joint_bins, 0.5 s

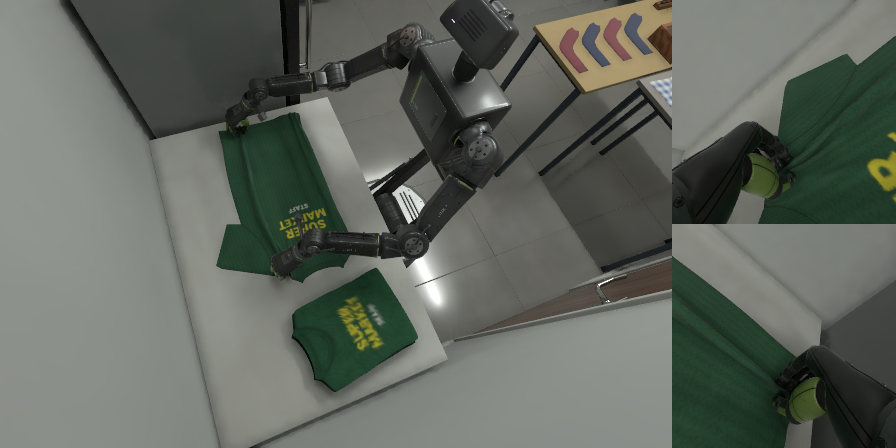R joints 40 24 -11 53 30 -55 -7, 639 -368 16, 0 0 -100, 100 0 0, 10, tips 14 32 124, 21 57 126, 4 57 125, -12 55 122, -28 61 110. L joints 49 26 -54 61 32 -52 33, 646 218 16, 1 0 -100, -100 0 -1, 10, tips 15 -32 124, 21 -58 126, 4 -57 125, -12 -51 121, -28 -59 110. Torso joints 475. Base. Camera 698 572 1261, -21 -33 -92, -93 36 8

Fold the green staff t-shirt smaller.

126 129 128 131 128 127 129 0 128 133 128 128 123 128 128 122 128 128 123 128 128 121 128 127 129 128 130 128 127 129 0 128 126 129 128 130 128 128 133 128 128 130 128 128 134 128 128 128 128 128
